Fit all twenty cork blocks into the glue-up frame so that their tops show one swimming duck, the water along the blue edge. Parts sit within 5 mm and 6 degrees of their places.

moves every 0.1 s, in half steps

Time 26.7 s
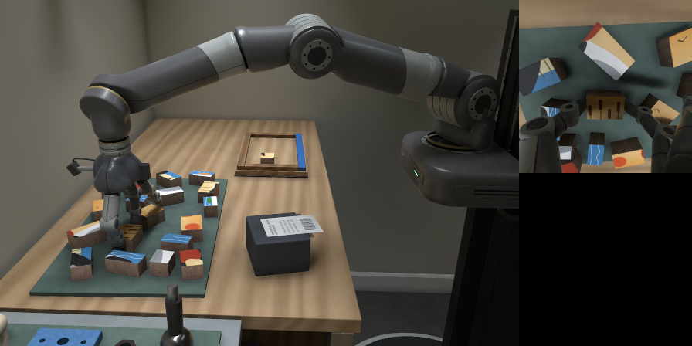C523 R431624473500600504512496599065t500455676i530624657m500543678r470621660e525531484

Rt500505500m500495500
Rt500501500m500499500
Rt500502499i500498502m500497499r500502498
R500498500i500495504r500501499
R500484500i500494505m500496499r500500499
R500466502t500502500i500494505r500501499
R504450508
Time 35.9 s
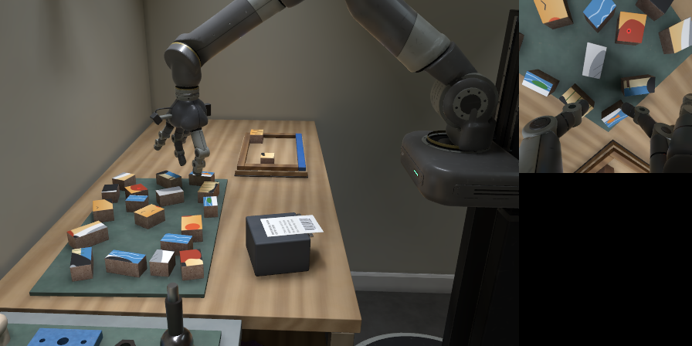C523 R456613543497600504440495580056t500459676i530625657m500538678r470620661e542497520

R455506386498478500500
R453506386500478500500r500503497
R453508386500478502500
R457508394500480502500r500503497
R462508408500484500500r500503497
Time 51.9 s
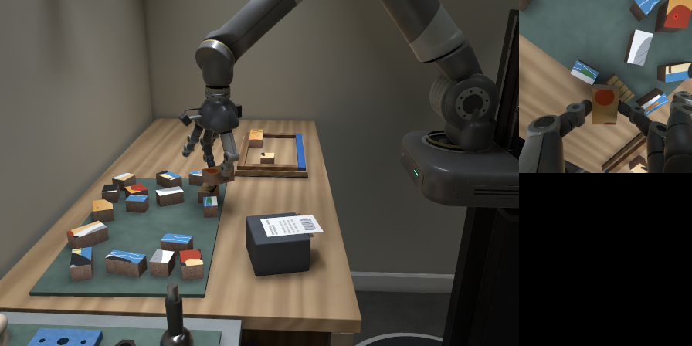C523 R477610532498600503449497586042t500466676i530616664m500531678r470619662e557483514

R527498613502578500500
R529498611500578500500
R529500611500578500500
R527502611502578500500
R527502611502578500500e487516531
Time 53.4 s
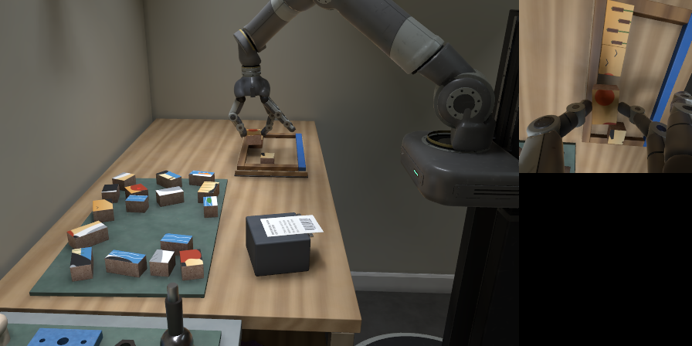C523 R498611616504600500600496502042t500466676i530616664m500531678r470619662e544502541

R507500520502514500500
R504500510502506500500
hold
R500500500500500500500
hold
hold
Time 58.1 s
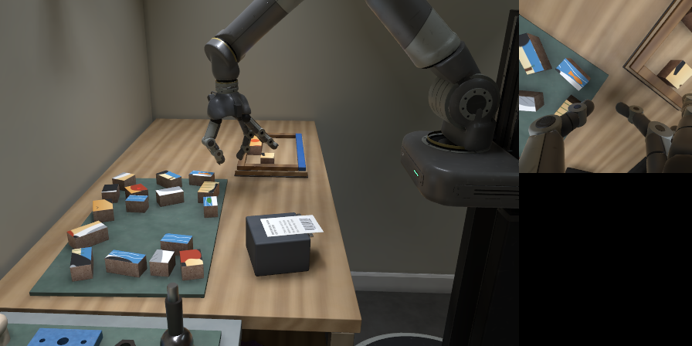C523 R481611553503600503585496553037t500469676i530624657m500529678r470622659e550488511

R469500383498468498500
R471502385498468498500r500503497
R471502385500470500500r500504496
R469504382500470500500
R469504383500468500500
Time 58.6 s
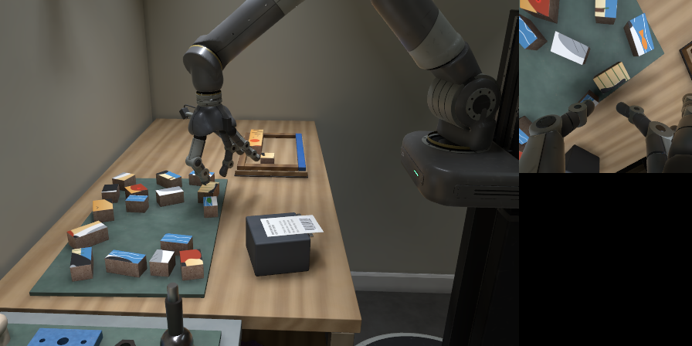C523 R473612521503600504565495576037t500469676i530624657m500529678r470622660e551488499

R469506383498468500500
R471506385498470500500
R471506385500470500500
R469508383500468500500
R469510384498468500500e485524467
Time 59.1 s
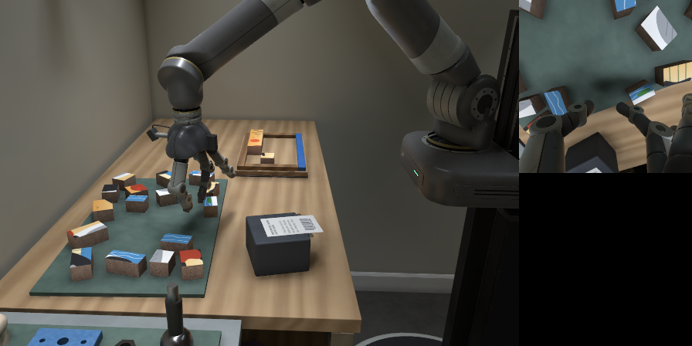C523 R466614492503600505542495591037t500469676i530624657m500529678r470622660e548493487

R473508395498472502500e485524473
R478506409500476502500
R483506427500480500500
R486504445498486500500
R489504467498492500500
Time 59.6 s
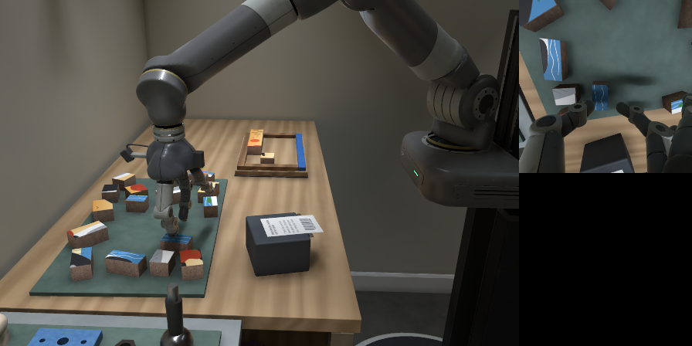C523 R460616469502600505521495598037t500469676i530624657m500529678r470622660e545500480

R495500482498496502500
hold
R500500498500498500500
hold
hold
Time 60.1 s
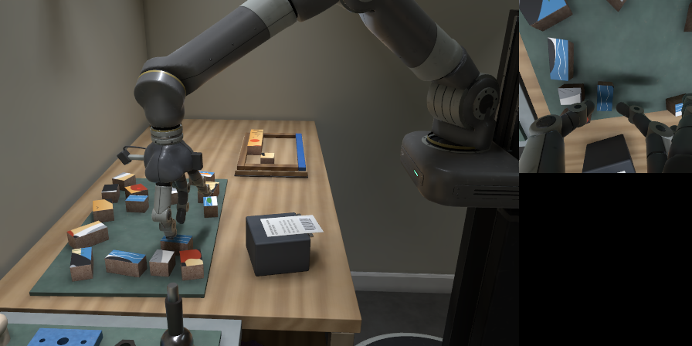C523 R459616466502600504519495598037t500469676i530624657m500529678r470622660e544501479

R500502500
R500514502
R498526502500502502500
R498532500
R500530500
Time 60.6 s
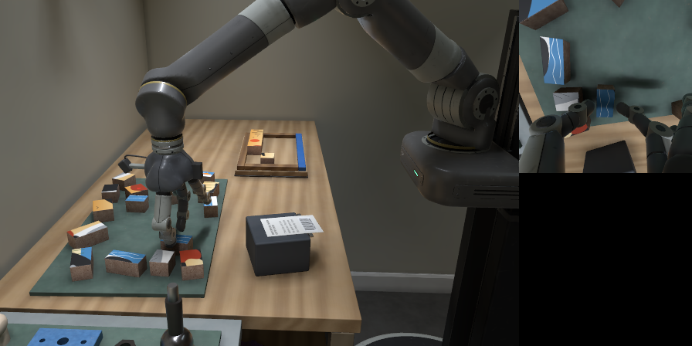C523 R459621466501600504520496598037t500469676i530624657m500529678r470622660e543503478

R500524500
R500516500
hold
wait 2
R500500502
hold
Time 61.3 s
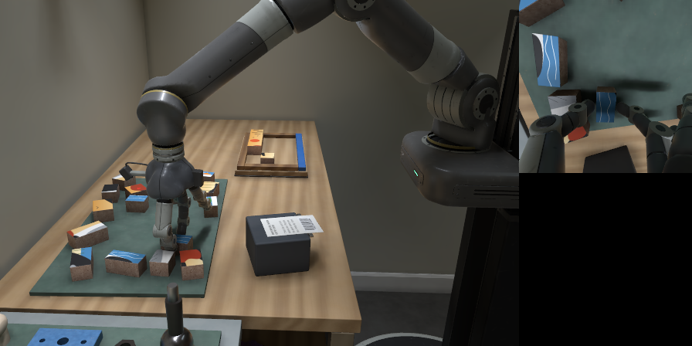C523 R459624466501600504520496598037t500469676i530624657m500529678r470622660e542504478

R500500502
R500500502
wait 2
Rt500504500m500496500r500503497
Rm500495500
Rt500505500
Rt500505500m500495500
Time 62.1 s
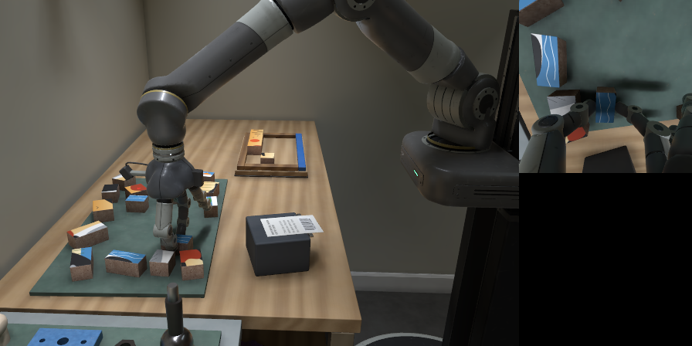C523 R459624466501600504520496598030t500472676i530624657m500526678r470621661e542504478

Rt500501499i500499501m500497499r500503497
Ri500496504r500501499
R500498502i500494505r500500499
R500484502t500501500m500498499
R500466502i500498502r500501499
R504450506500498500500i500497502
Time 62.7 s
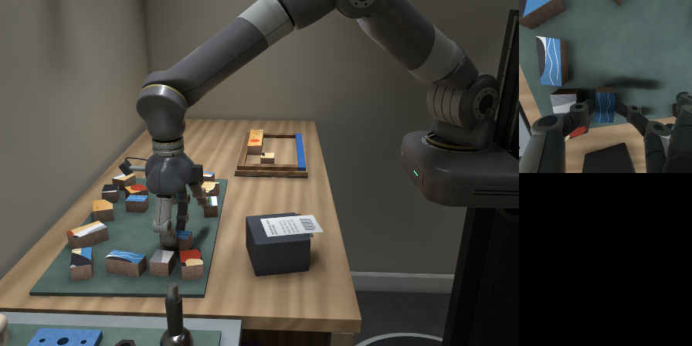C523 R459622467501600504520496598031t500471676i530618662m500525678r470616664e543503478

R507446516500494500500
R514456539500488500500i500498501
R523474561500484500500i500499501
R534488586500478498500
R541494604500472498500
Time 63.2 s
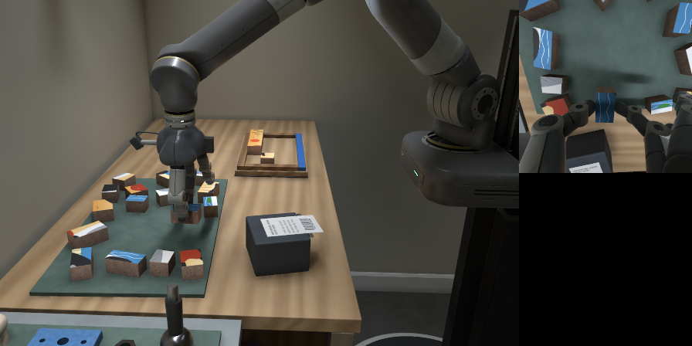C523 R463611477500600504509496599031t500471676i530616664m500525678r470616665e549493486

R543494612500470500500
R543494610500472500500
R543496610500472498500
R543498610500470498500
R543498612500470498500
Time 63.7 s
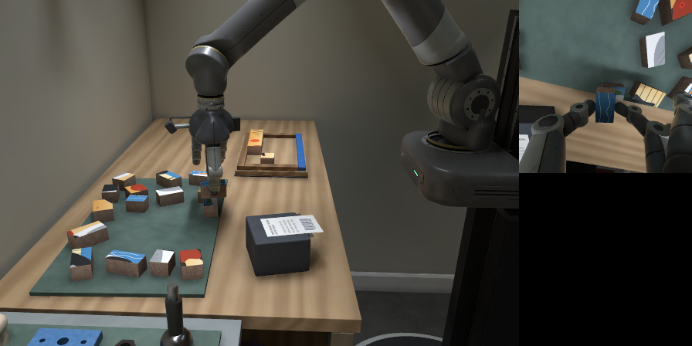C523 R476610510499600503478496597031t500471676i530615665m500525678r470616664e557483502

R545496610502470500500
R543496610502470500500
R543498610500472498500
R543500612500472498500
R543498612500472500500
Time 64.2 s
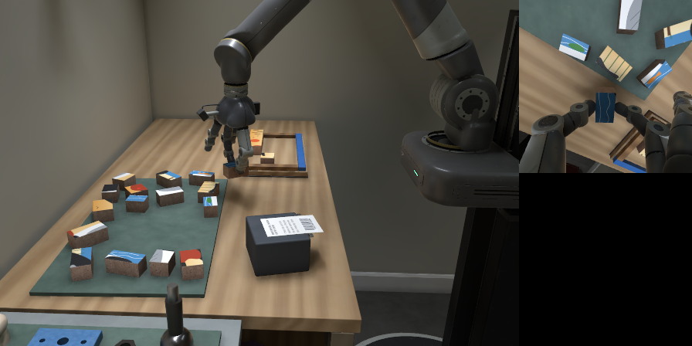C523 R488610541498600503451496587031t500471676i530615665m500525678r470616664e563479516

R543498610502472500500
R543500610502470498500
R543500610500470498500
R543500612500472500500
R543500612502472500500
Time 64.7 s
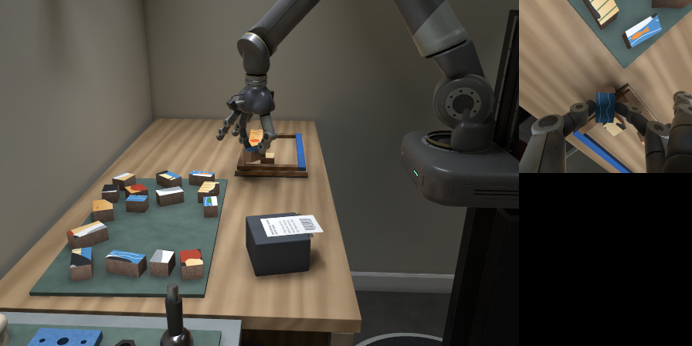C523 R499610572497600502429496570031t500471676i530615665m500525678r470616664e567479530

R543502610502470500500
R543502608500470500500
R545500612500470500500
R545502612502470500500e517518565
R543504610502470500500
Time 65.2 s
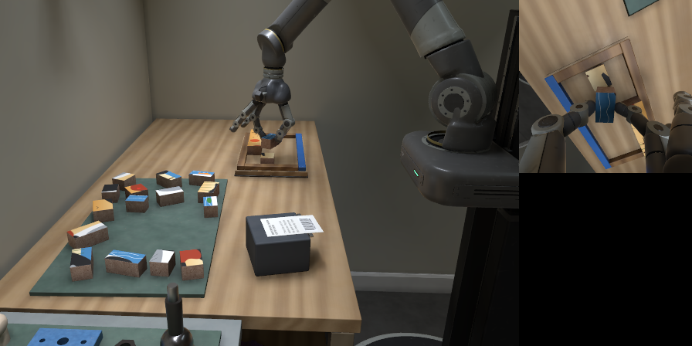C523 R511610602496600502412496547031t500471676i530615665m500525678r470616664e571482546

R543504610500472500500
R543502610500472500500
R543502610502470500500
R543502608502472500500
R538504596500476500500
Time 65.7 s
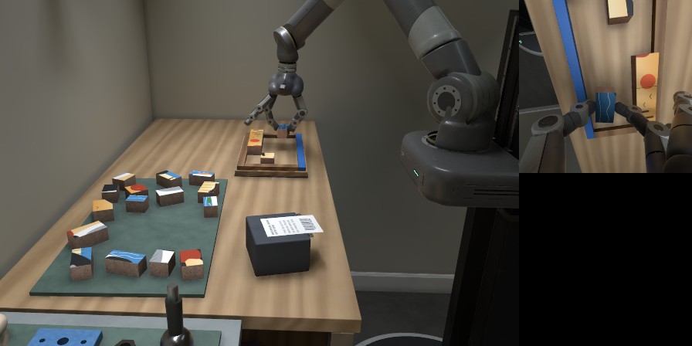C523 R523611633496600501402496520031t500471676i530615665m500525678r470616664e576491564

R530504581500478500500
R523502561502482500500
R518500543502488502500
R511500525502494500500
R505500514502498500500
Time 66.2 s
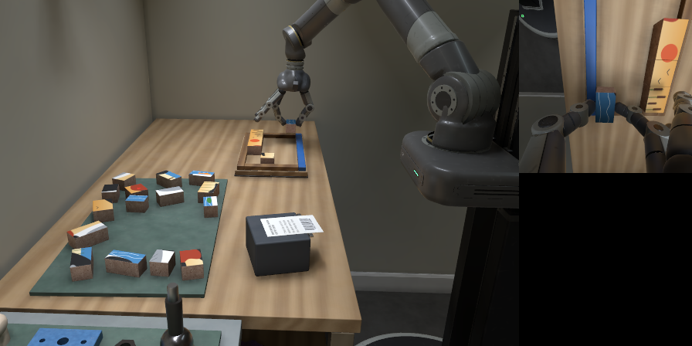C523 R529611647496600500400496506031t500471676i530615665m500525678r470616664e578497573

R500500506
hold
R500500500500500500500
hold
R500500498500498500500
R500502496
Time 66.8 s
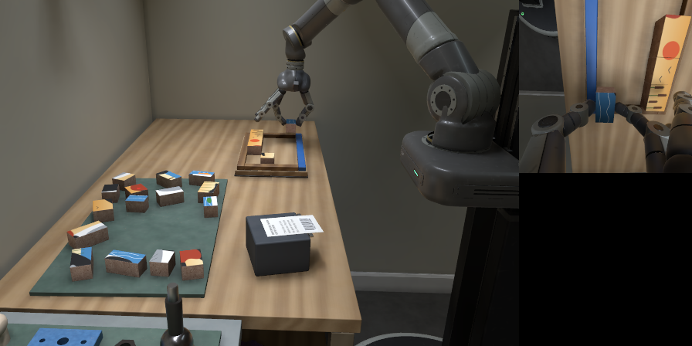C523 R530612649496600500400496505031t500471676i530615665m500525678r470616664e578498573

R498508496
R498520498
R500532498498498500500
R500532500
R500526502
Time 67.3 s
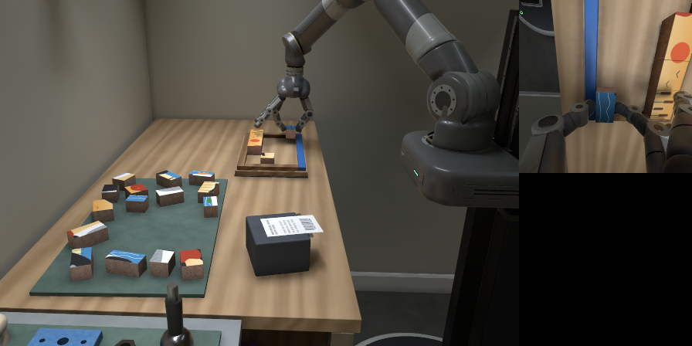C523 R529618648496600499400496504031t500471676i530615665m500525678r470616664e577500575

R502520502
R506516502
R504510502
R502506500
hold
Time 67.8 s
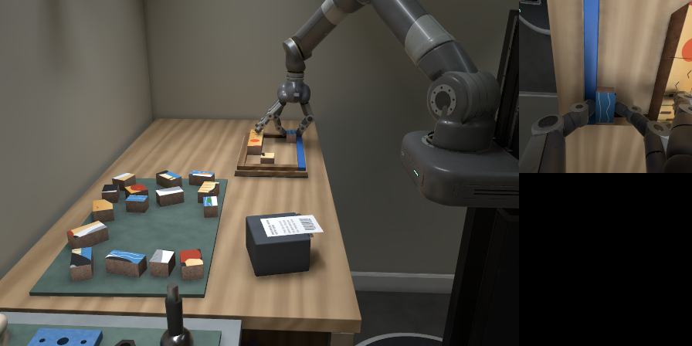C523 R530621649496600499400496504031t500471676i530615665m500525678r470616664e577502577

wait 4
R500498498
hold
hold
R500500500
hold
Rm500499500r500502499
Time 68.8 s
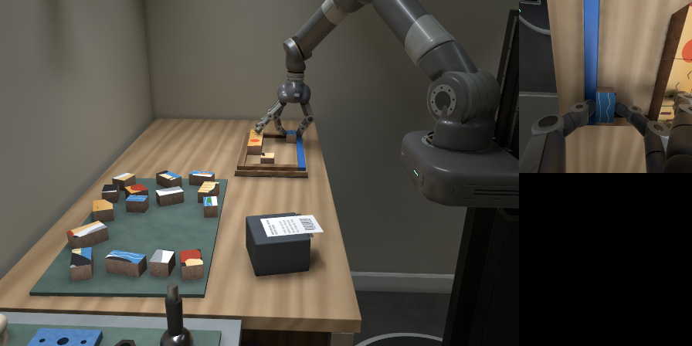C523 R530621649496600499400496504031t500471676i530615665m500525678r470616664e577502576

R500502500t500501500m500499500r500501500
Rt500498500m500502500
Rt500497500m500503500
Rt500495500m500504500
Rt500495500m500504500
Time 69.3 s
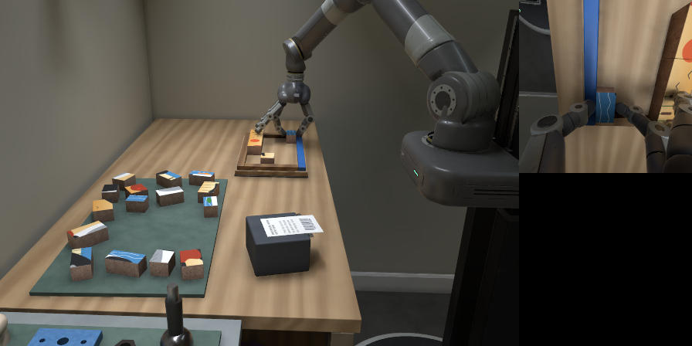C523 R530622649496600499400496504035t500470676i530615665m500528678r470616665e577502576

Rt500495500
Rt500495500
R500494498t500495500i500502498m500502500r500502498
R496474492500498500500i500505496r500505496
R487454483500494500500t500499500i500507494r500506495
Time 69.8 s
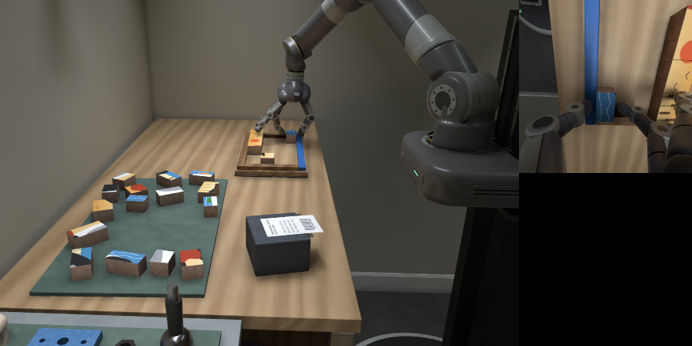C523 R530619648496600499400496503045t500464676i530617663m500532678r470615665e577501575

R474460465500486500500t500501500i500507494r500505496
R460476446500476500500t500502500r500505495
R445488427500468500500r500505496
R434490415500464500500i500502499
R430492407500462500500
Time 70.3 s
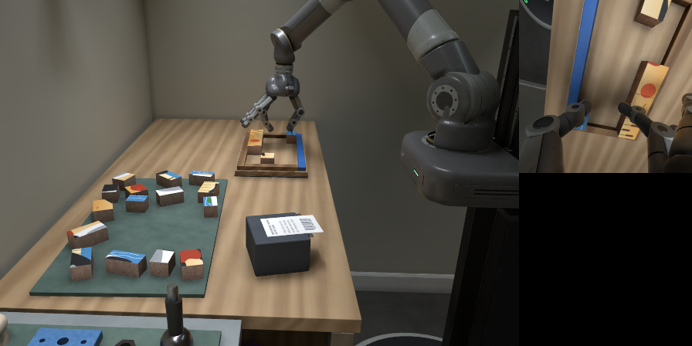C523 R518613632496600499402495479044t500465676i530624657m500532678r470621661e575494567

R430494407500460500500r500505496
R430496407500460500500
R430498407500460500500r500502498
R430500409500460500500
R430500407498460500500
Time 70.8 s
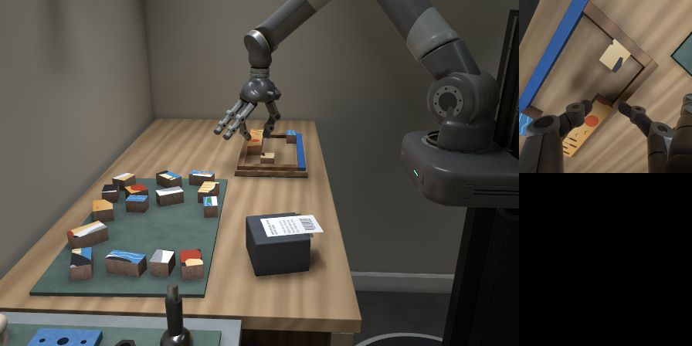C523 R498612606496600498417496444044t500465676i530625657m500532678r470625657e569491559

R430502407498460500500
R430504407500460500500
R430506407500462500500
R428508407500462500500
R430508409500460502500
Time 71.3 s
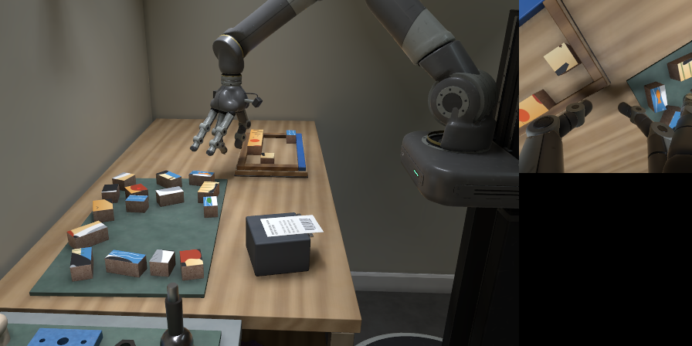C523 R479613580498600497444496417044t500465676i530625657m500532678r470624657e560493552

R434510411498462502500
R441510421500466500500
R449510434500472500500
R462506450500480502500
R475504467500486502500
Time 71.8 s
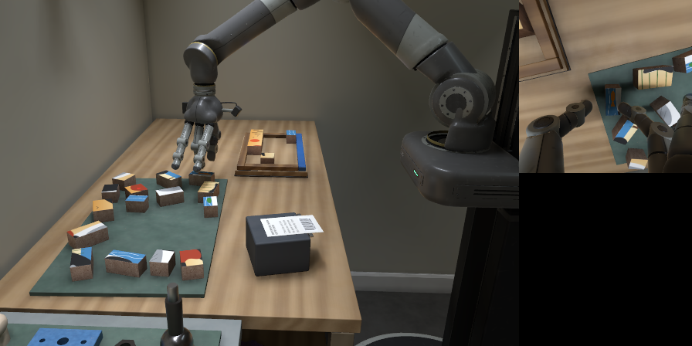C523 R464616560499600496471496404044t500465676i530625657m500532678r470624657e550499547

R485502479500490502500
R490502490
R496500496498498500500
hold
R502500500500500500500
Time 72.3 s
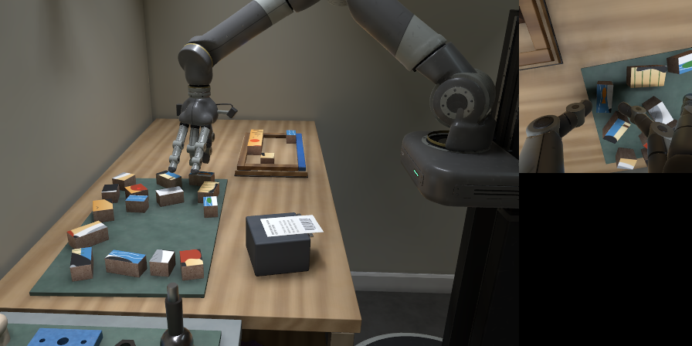C523 R462616557499600495476495403044t500465676i530625657m500532678r470624657e548500547

hold
R500504500
R500516502
R500528502502502500500
R500532500
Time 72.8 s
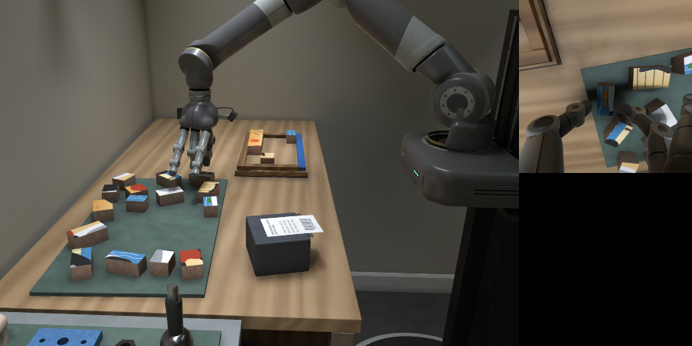C523 R462619558499600496475496403044t500465676i530625657m500532678r470624657e547502547

R500530498
R500522500
R500514500
hold
hold
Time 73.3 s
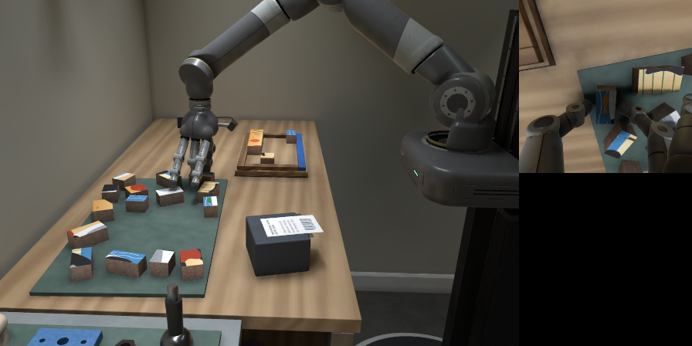C523 R462624557499600496475496403044t500465676i530625657m500532678r470624657e546504547

Rm500499500
Rt500504500m500495500
hold
Rt500504500m500495500
Rt500504500m500495500
Rt500504500m500495500
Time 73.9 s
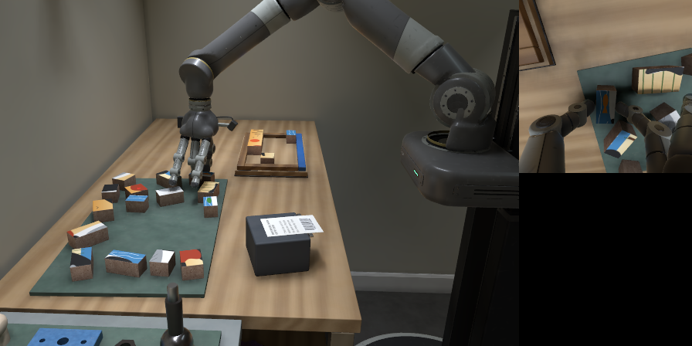C523 R462624558499600496475496403034t500469676i530625657m500527678r470624657e546504547

Rt500504500m500495500
Rt500501500m500499500
Ri500498502m500497499r500498502
R500490500i500496503r500495504
R500474500t500502500i500496504m500496499
R504458504500502500500
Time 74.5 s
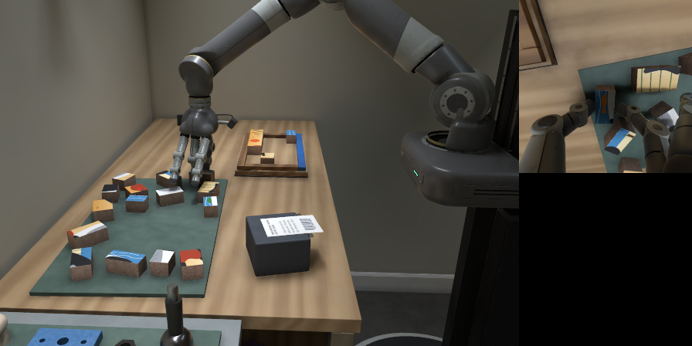C523 R461622558499600496475496403031t500470676i530621660m500524678r470620661e547502547

R510446508500504500500i500495504r500496503
R521450523500512500500i500497502
R536466540498522500500
R553480560498530500500i500498501r500498502
R569488577500538498500
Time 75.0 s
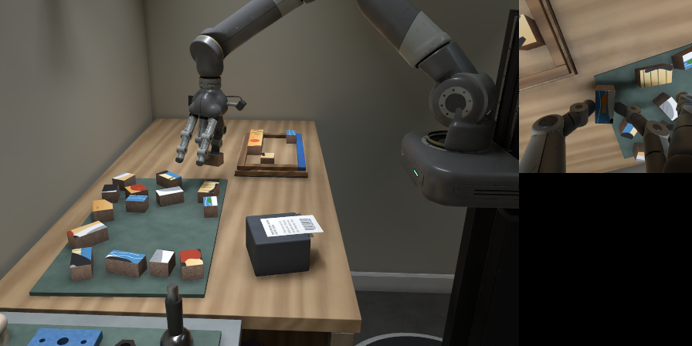C523 R469611566497600496460495409030t500471676i530617663m500524678r470617663e555494548

R576494584500544498500
R578496586500546500500
R578496588500546498500
R578496586500544498500
R576498584500544498500
